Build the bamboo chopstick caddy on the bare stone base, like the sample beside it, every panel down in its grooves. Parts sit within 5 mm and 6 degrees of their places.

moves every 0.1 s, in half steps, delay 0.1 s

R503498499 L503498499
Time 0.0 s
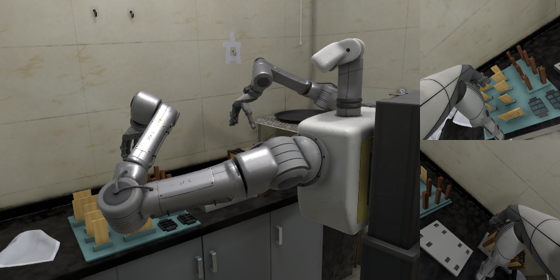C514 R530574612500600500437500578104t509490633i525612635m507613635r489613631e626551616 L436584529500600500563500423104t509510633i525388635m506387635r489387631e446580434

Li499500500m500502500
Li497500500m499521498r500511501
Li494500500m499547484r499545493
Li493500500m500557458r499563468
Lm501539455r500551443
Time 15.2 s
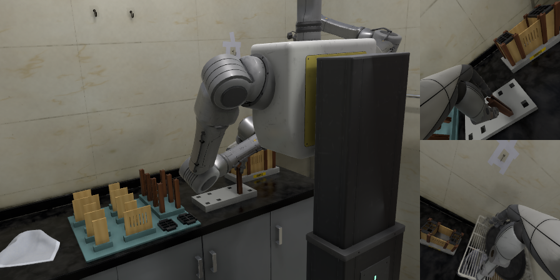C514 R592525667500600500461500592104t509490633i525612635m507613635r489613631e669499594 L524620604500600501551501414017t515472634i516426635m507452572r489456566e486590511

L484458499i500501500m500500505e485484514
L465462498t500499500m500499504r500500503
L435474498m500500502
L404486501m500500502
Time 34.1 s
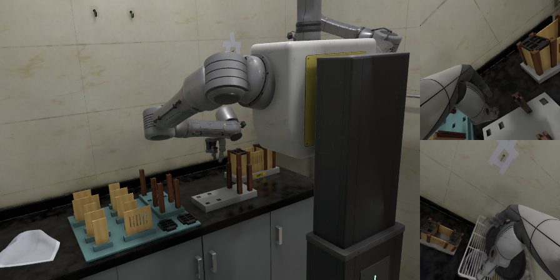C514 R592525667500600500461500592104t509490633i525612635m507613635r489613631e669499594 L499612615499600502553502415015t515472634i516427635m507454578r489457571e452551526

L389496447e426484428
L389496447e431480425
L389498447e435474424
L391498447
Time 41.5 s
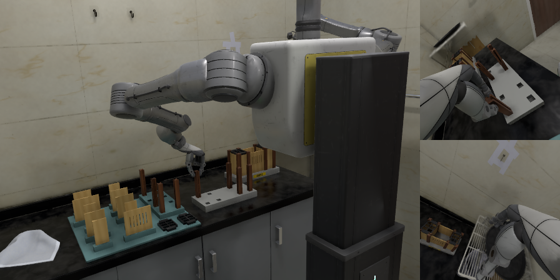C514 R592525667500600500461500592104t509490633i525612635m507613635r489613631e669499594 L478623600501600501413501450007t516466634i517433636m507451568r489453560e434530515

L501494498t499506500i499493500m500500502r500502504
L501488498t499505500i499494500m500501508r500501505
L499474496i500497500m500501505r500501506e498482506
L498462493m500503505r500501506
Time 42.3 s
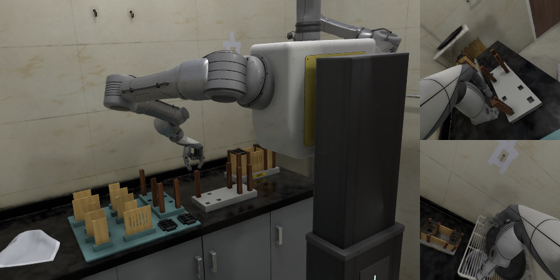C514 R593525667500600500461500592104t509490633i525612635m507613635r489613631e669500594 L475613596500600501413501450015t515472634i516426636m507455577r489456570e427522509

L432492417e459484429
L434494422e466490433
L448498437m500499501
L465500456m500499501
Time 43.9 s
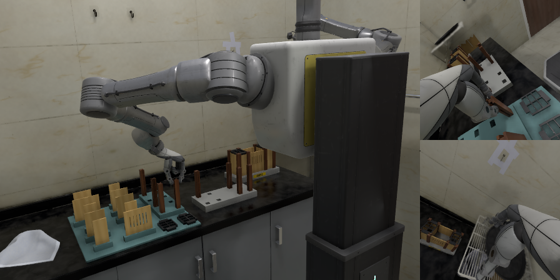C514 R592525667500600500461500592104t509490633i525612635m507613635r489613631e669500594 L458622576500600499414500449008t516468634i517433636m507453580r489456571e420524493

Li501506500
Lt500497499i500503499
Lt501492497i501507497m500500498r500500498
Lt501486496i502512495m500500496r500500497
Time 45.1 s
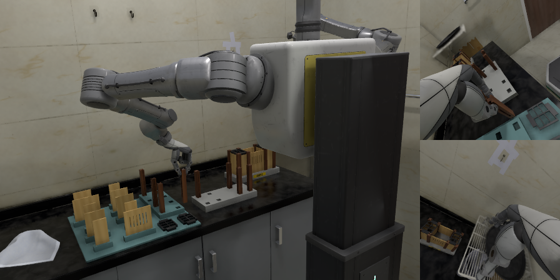C514 R592525667500600500461500592104t509490633i525612635m507613635r489613631e669500594 L469612579500600500414500449004t516465634i517437635m507452572r489455563e421518496

L615492536t501487496m500500497r500499498e543490578
L610494532t501487496m500499498e545498573
L599494526503500499500t501487496m500499498r499498499e545500566
L574500517t501487496e533506545
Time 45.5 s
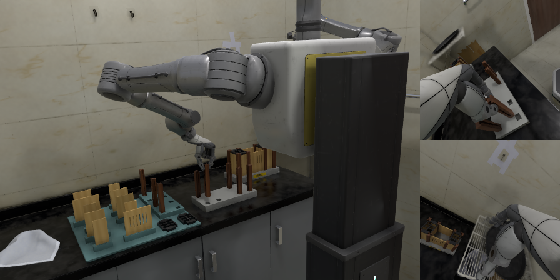C514 R593525667500600500461500592104t509490633i525612635m507613635r489613631e669499594 L495611588500600499414500449005t516465634i517437635m507452568r489454560e431514515

L549508511t501487496e525514532
L522514503t501487496e515518518
L507518498t501487496e509520510
L499512496t501487496e506514506
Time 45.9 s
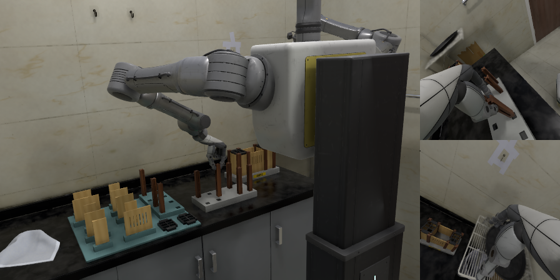C514 R592525667500600500461500592104t509490633i525612635m507613635r489613631e669500594 L501614590500600500414500449005t516465634i517437635m507451567r488453560e434517519

L499504496t501487496
Lt501487496
Lt501487496
Lt501487496
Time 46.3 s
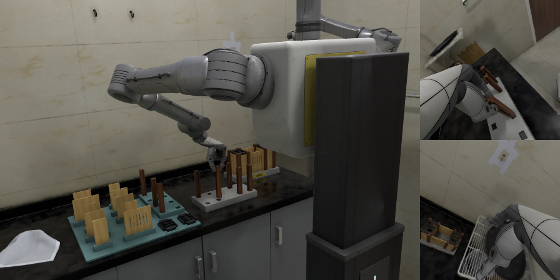C514 R593525667500600500461500592104t509490633i525612635m507613635r489613631e669499594 L501615590501600500414501449005t516465634i517437635m507451567r488453560e434517519

Lt501487496
L499500497500498500500t501487496
L499502497498494499500t501487496
L499506496498494499500t501487496
L499510496t501487496
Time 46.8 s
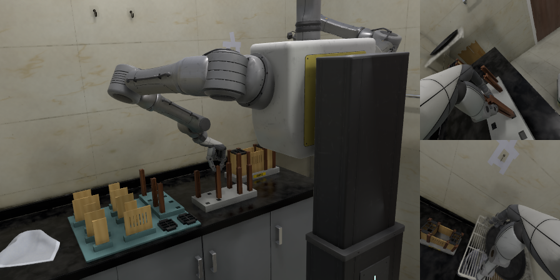C514 R592525667500600500461500592104t509490633i525612635m507613635r489613631e669499594 L501615590501600499416500446005t516465634i517437635m507451567r488453560e434518519

L499514497t501487496
L499520497t501487496
L499524496t501487496
L499524496t501487496
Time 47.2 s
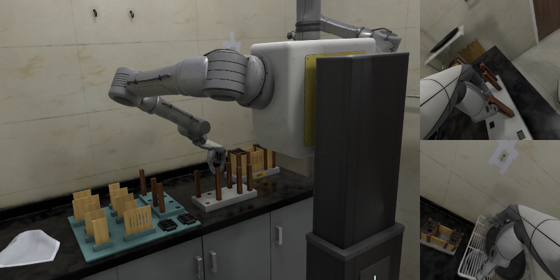C514 R592525667500600500461500592104t509490633i525612635m507613635r489613631e669499594 L501618590501600499416500446005t516465634i517437635m507451567r488453560e435520519

L499516496t500487496
L501506496t500487496
L501500496t500487496
Lt500487496
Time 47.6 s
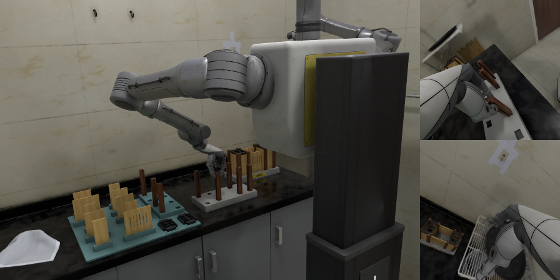C514 R592525667500600500461500592104t509490633i525612635m507613635r489613631e669499594 L501622590501600499416500446005t516465634i517437635m507451567r488453560e435523520

Lt500487496
Lt500487496
Lt500487496
L502498494t500487496
Lt500487496
Lt500487496
Lt500487496
Lt500487496
Lt500490497i501510497
L501500498t500497499i500503499
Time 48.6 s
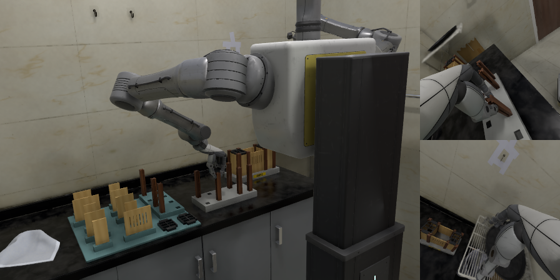C514 R592525667500600500461500592104t509490633i525612635m507613635r489613631e669499594 L501622590501600499416500446005t516465634i517437635m507451567r488453560e435523519

Lt500501500i500499500
hold
hold
Lt500501500i500499500
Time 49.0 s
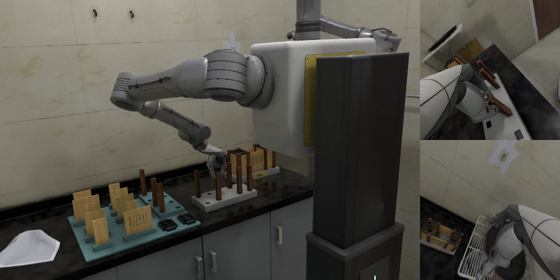C514 R592525667500600500461500592104t509490633i525612635m507613635r489613631e669500594 L501623590501600499416500446008t516467634i517435635m507451567r488453560e435523520

L499496496t500503500i500497500
L499494496t499506500i499492500m500501503r500502503
L501488496t499504500m500501505r500501505
L501474496m500501508r500501506
L498460495m500501507r501501506
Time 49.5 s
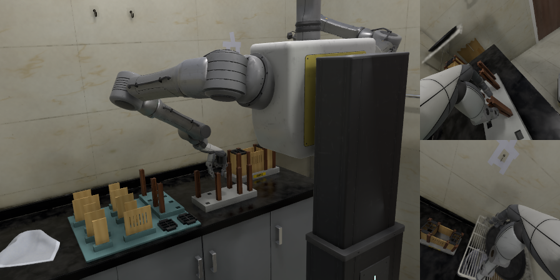C514 R592525667500600500461500592104t509490633i525612635m507613635r489613631e669500594 L501620590501600499416500446016t515472634i516427636m507453573r488454565e435522519

L482456490t500499500m499499504r501501505e491462495
L464462481m499500502r500502504
L431474472m500500502
L404488460500502500500m500500502
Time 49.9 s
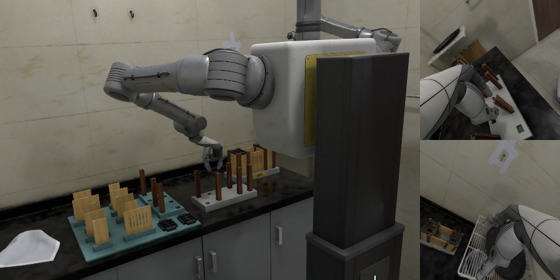C514 R593525667500600500461500592104t509490633i525612635m507613635r489613631e669500594 L496613588501600499416500446015t515471634i516426636m507453577r489456570e432515517

L387494452m500500502
L382498450499502502500m500500502e457512422
L381498452499502502500e464510426
L383498453500504500500e469512426
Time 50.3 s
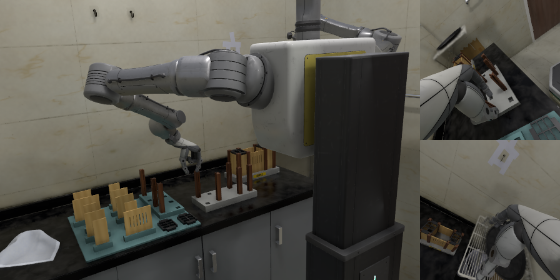C514 R592525667500600500461500592104t509490633i525612635m507613635r489613631e669499594 L472612579500600500415500447015t515471634i516426636m507453579r489457571e422515500

L387498454e475516432
L394496459499502502500e482514443
L414498466e489506460
L441500475
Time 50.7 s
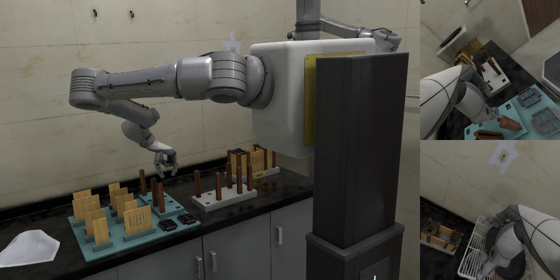C514 R592525667500600500461500592104t509490633i525612635m507613635r489613631e669500594 L449611569500600500414500449015t515471634i516427636m507453580r489457571e417517485

L469498487
hold
L501498498
hold
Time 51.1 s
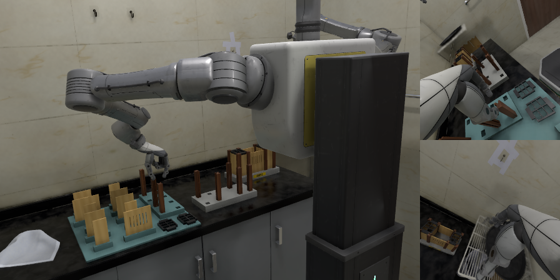C514 R592525667500600500461500592104t509490633i525612635m507613635r489613631e669500594 L443611567500600500414500449015t515471634i516427636m507453580r489457571e416517481

hold
hold
L501516498
L501534498t500499500i500502500
L501548496t500496500i500506500
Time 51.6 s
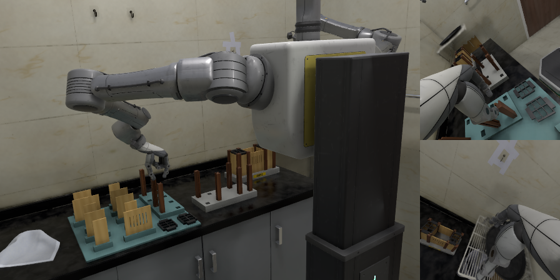C514 R592525667500600500461500592104t509490633i525612635m507613635r489613631e669500594 L443613567500600500414500449015t515471634i516427636m507453580r489457571e416518482

L501548498
L501532498t501497501i501506500
Lt501497500i501506500
Lt501496500i501506500
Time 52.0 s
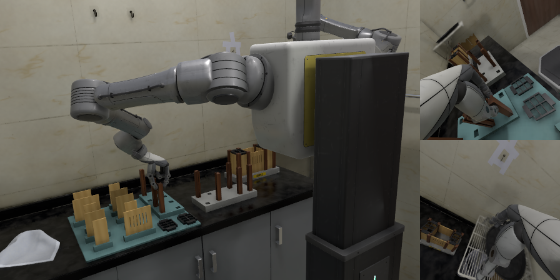C514 R592525667500600500461500592104t509490633i525612635m507613635r489613631e669500594 L443622567500600500414500449008t516467634i517433636m507453580r489457571e417525483

Lt500497500
Lt500494499i500506498
Lt501489497i501510496m500500497r500499497
Lt501484495i502514495r500500497
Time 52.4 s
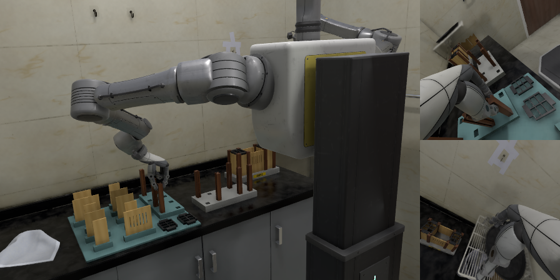C514 R592525667500600500461500592104t509490633i525612635m507613635r489613631e669500594 L443622567500600500414500449006t516467635i517436636m507453580r489457571e417525483

Lt501485495m500500496r500500497
L501486496t501485495i502515495m500500497r500500497
L501466496t501485496m500500497r500500497e497476501
L510454501t501485496i503515495m500500497r500499497
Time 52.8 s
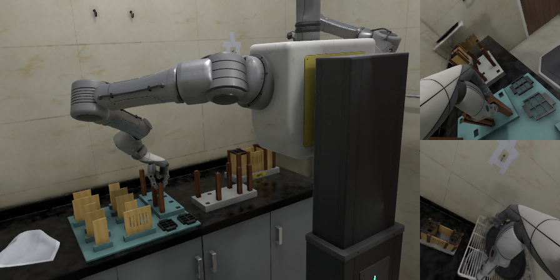C514 R592525667500600500461500592104t509490633i525612635m507613635r489613631e669500594 L443621567500600500414500449004t516465634i517436636m507453576r489456567e417524483

L531454509t501485496m500500497r500499497
L559466519501500498500t501485495m500500497r500499497
L589480529t501485495m500500497r500499497e513484547
L610488536t501485495m500500497
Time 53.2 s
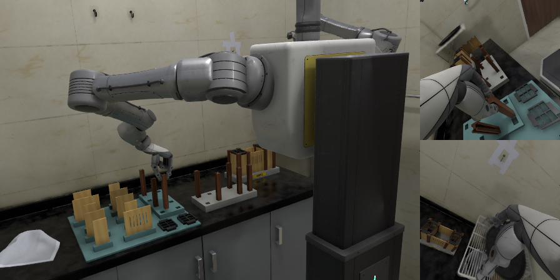C514 R592525667500600500461500592104t509490633i525612635m507613635r489613631e669500594 L452612570500600500414500448004t516465634i518437636m507453571r489455562e417517487

L618492537t501485495m500499497r500499499
L618492537501502498500t501485495r500499499e531494574
L613492535t501485496e535488576
L594498528t501485496e537492570
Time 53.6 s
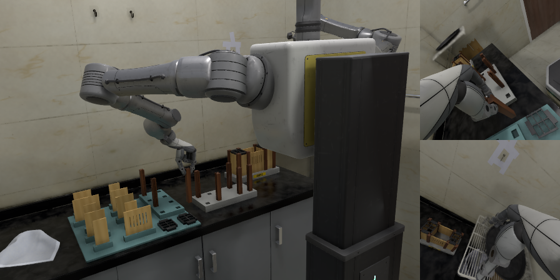C514 R592525667500600500461500592104t509490633i525612635m507613635r489613631e669500594 L474611578501600500414501449004t516465634i518436636m507452568r489454561e422514499

L566504517503500499500t501485496
L537510509t501485495
L515520501t501485495
L501518496t501485495
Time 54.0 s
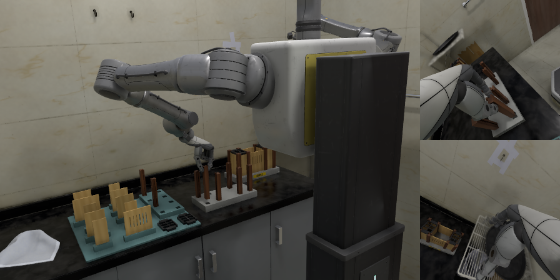C514 R593525667500600500461500592104t509490633i525612635m507613635r489613631e669499594 L489612583501600500414501449004t516465634i518437636m507452568r489454560e427513510

L499508496t501485495
Lt502485495
Lt502485496
hold
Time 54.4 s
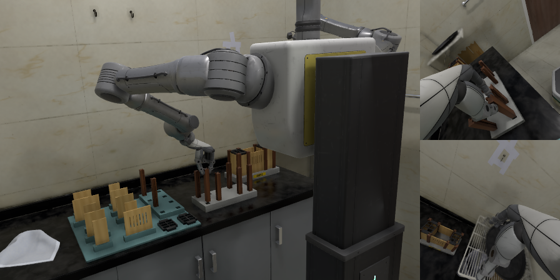C514 R592525667500600500461500592104t509490633i525612635m507613635r489613631e669499594 L489614583501600501414502449004t516465634i518436636m507452568r489454560e428515510

L497500497502496501500
L495502496503490499500
L496502494503490499500
Le501498503
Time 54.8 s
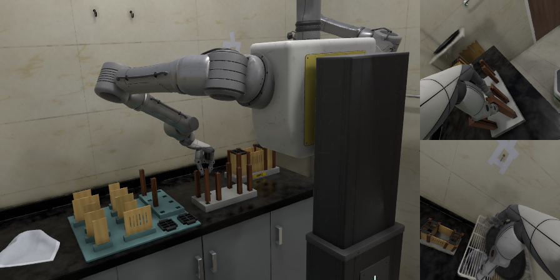C514 R592525667500600500461500592104t509490633i525612635m507613635r489613631e669499594 L489615583502600502416502446004t516465634i518436636m507452568r489454560e427515509

L499502496
L501506496
L501514496
L501520496
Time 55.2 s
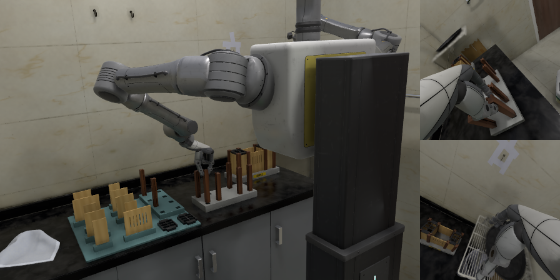C514 R593525667500600500461500592104t509490633i525612635m507613635r489613631e669500594 L489616583502600502417502445004t516465634i518436636m507452568r489454560e427515509

L501524496
L501524496
L499516496
L499506497
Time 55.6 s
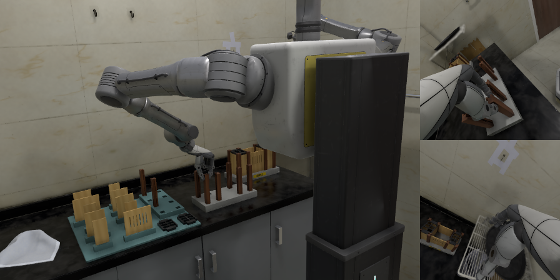C514 R592525667500600500461500592104t509490633i525612635m507613635r489613631e669500594 L489621583502600502417502445004t516465634i518436636m507452568r489454560e428519510

L501500496
hold
hold
L501500496t501492498i500508498
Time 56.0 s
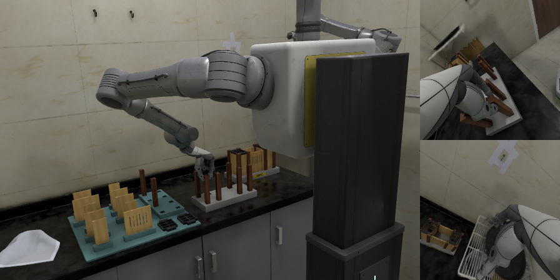C514 R592525667500600500461500592104t509490633i525612635m507613635r489613631e669500594 L489622583502600502417502445004t516465634i518436636m507452568r489454560e428520510

Lt500501500i500501500
Li501500500
Li501500500
Lt500500499i500499500
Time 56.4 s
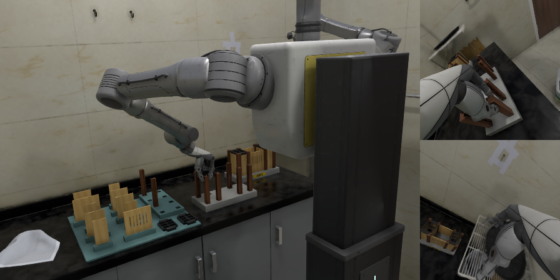C514 R592525667500600500461500592104t509490633i525612635m507613635r489613631e669500594 L489622583502600502417502445007t516467635i518435636m507452568r489454560e428520510

L499496496t500501500
L499494496t499504500i499495499m500500501r500500501
L501488498t499507500i499492499m500502504r500502505
L501472498t499504500m500501508r501503507
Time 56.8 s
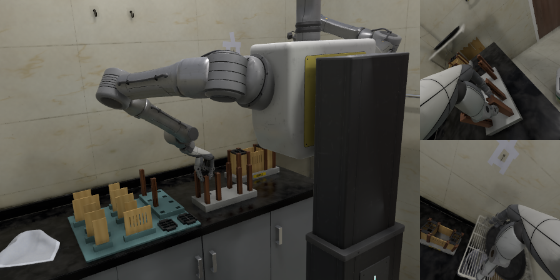C514 R592525667500600500461500592104t509490633i525612635m507613635r489613631e669500594 L489622583502600502417503445011t515469635i518432636m507452569r489454561e428519510

L497458497i499497500r500502507
L476456496t500499500m500500507r500501505
L451464496m500500502r500500504
L415476496500502500500m499500502
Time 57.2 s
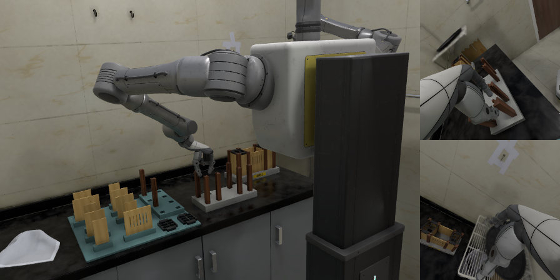C514 R593525667500600500461500592104t509490633i525612635m507613635r489613631e669500594 L487615583501600502417502445016t515472634i517427636m507453577r489457569e426515508

L385490496498504499500m499500502
L369496494497504501500e478536452
L366498496497504501500e487530466
L370496497499504502500e493528478
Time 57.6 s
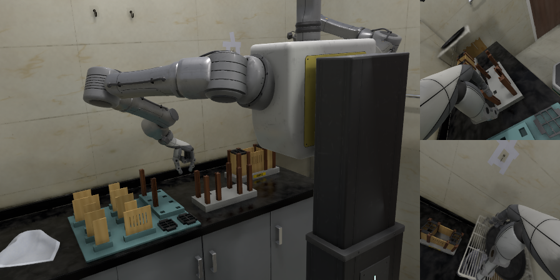C514 R592525667500600500461500592104t509490633i525612635m507613635r489613631e669500594 L461612582501600502415502447015t515472634i517427636m506454580r489457571e420519496

L378498498499504502500e499528491
L401498497
L431498497497502501500
L465498498
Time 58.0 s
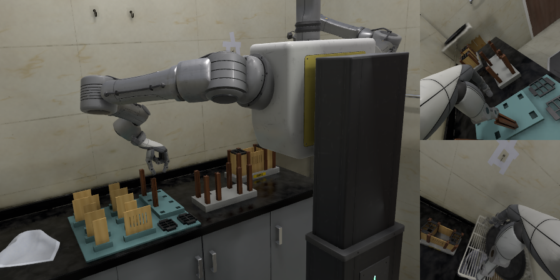C514 R592525667500600500461500592104t509490633i525612635m507613635r489613631e669500594 L437611582501600501414502449015t515472634i517427636m506454580r489457571e420523493

hold
hold
L501498498
hold
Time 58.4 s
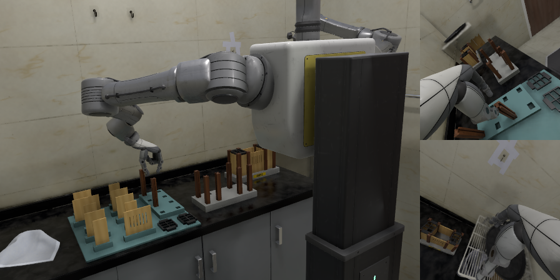C514 R592525667500600500461500592104t509490633i525612635m507613635r489613631e669500594 L435611582501600500414501449015t515472634i517427636m506454580r489457571e420524494

hold
hold
L499514497501498503500
L499532497t500498500i499502500
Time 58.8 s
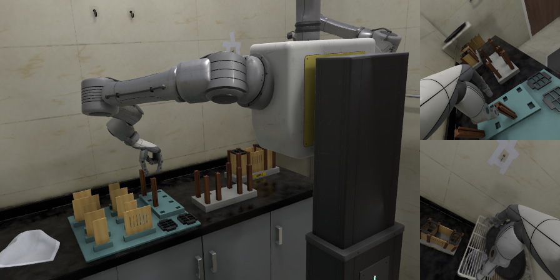C514 R592525667500600500461500592104t509490633i525612635m507613635r489613631e669500594 L434612582500600500414500448015t515472634i517427636m506454580r489457571e420524494

L499548497t501494500i500505500
L501550498i500506500
L501532496t501495500i501506500e510520514
L501510498t501495500i501506500
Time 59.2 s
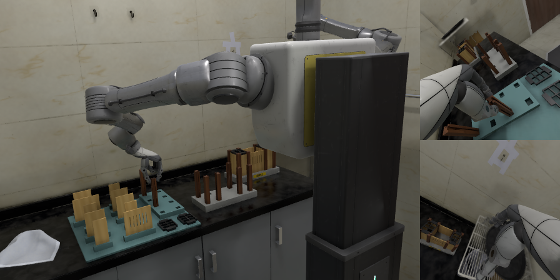C514 R592525667500600500461500592104t509490633i525612635m507613635r489613631e669500594 L434622582500600500414500448007t516466634i517432636m506454580r489457571e422530495

Li501506500
Lt500497499i500504499
Lt501491497i501509497m500500498r500500498
Lt502486495i502514495m501500496r500500497
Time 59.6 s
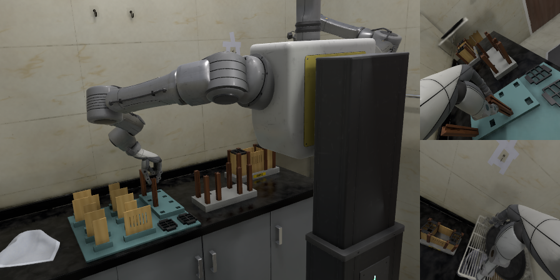C514 R593525667500600500461500592104t509490633i525612635m507613635r489613631e669500594 L434622582500600500414500448005t516465635i517435636m506453580r489457571e422530496

Lt501485495i502514495r500500497
Lt501484495i502515495m500500497r500500497
L499486496t501485496m500500497r500500497
L499464496t501485496m500500497r500500497
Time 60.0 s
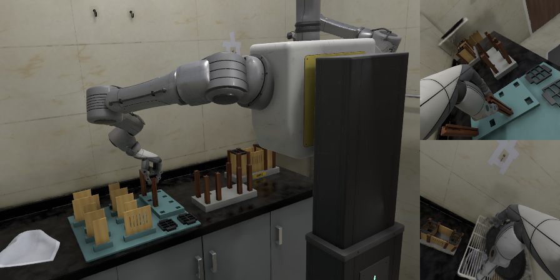C514 R592525667500600500461500592104t509490633i525612635m507613635r489613631e669500594 L434621582500600500414500448003t516464634i517436636m507453575r489456566e422529496

L510444501500494500500t501485495m500500497r500499497
L526430509500486500500t501485495m500500497r500499497
L547424518500476500500t501485495m500500497r500499497e492434497
L569420526500462500500t501485496m500500497e497416508
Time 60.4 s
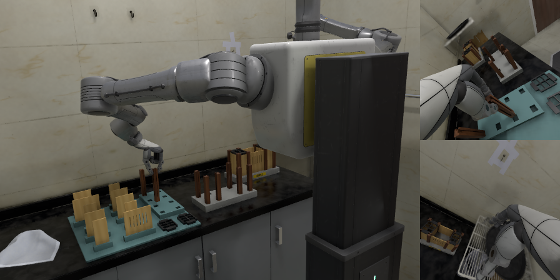C514 R592525667500600500461500592104t509490633i525612635m507613635r489613631e669500594 L439608585499600500420500440003t516464634i517435636m507453571r489455562e419519493

L574424530500456500500t501485496m500499497r500499498e506410519
L569434526500456500500t501485496e515408529
L560444523501458498500t501485495m500499498r500498499e525406536
L556446522501460498500t501485495e525426532
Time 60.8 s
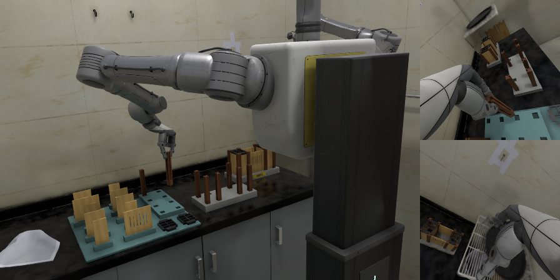C514 R593525667500600500461500592104t509490633i525612635m507613635r489613631e669500594 L454594591499600500443499418004t516464635i517435636m507452568r489454560e422497498

L555454517501462498500t501485495e507486511
L554460515501464498500t501485495e490538492
L553464518503460499500t501485495e492556499
L570470529503450499500t501485495e504562525
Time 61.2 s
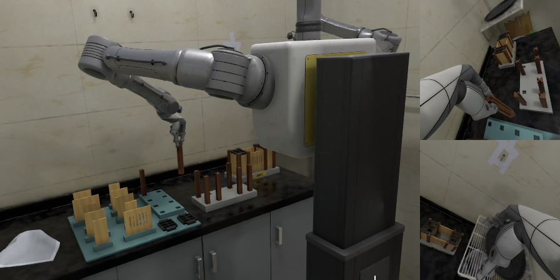C514 R592525667500600500461500592104t509490633i525612635m507613635r489613631e669500594 L465585596499600499467499406004t516464634i517435636m507452567r489453560e422499498

L592476540503440499500t501485495e527562562
L597492542503440499500t501485495e540558580
L589510537502448501500t501485495
L564536524502454501500t501485495
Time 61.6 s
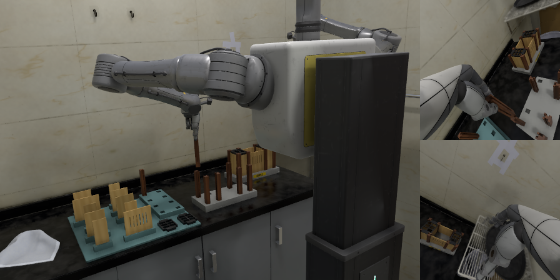C514 R593525667500600500461500592104t509490633i525612635m507613635r489613631e669500594 L482583604500600500503500400004t516464634i517435636m507452567r489453560e427508508

L540560514502458501500t501485495
L520586505502456501500t501485495e542580542
L508602501500456500500t501485495e543584534
L503600497500462500500t501485495e543582528
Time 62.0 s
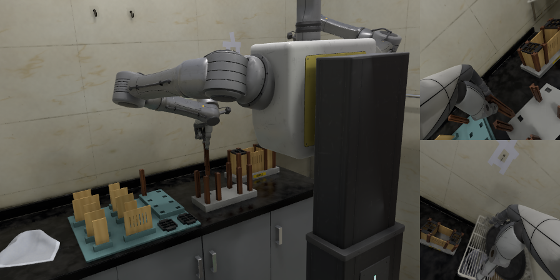C514 R592525667500600500461500592104t509490633i525612635m507613635r489613631e669500594 L490597607500600501535501406004t516464634i517435636m507452567r489453560e436522520

L503586497502470501500t501485495e536570517
L501558496502484501500t501486495
L499534496t501486495
L497516497t501485496
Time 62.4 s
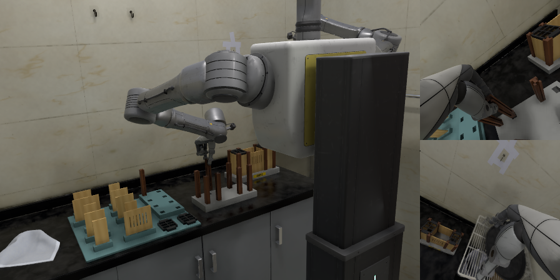C514 R593525667500600500461500592104t509490633i525612635m507613635r489613631e669499594 L491613607500600501551501414004t516464634i517435636m507452567r489453560e443536524

L499504497t501485496
Lt501485496
Lt501485495
Lt501485495
L501502498501500503500t501485495
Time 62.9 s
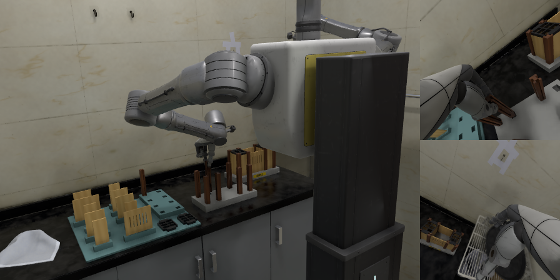C514 R592525667500600500461500592104t509490633i525612635m507613635r489613631e669499594 L490614607500600501551501414004t516464634i517435636m507452567r489453560e443538524

L501506496501498503500t500486495
L501510496t500486495
L499512497t500485495
L499518497t500485496
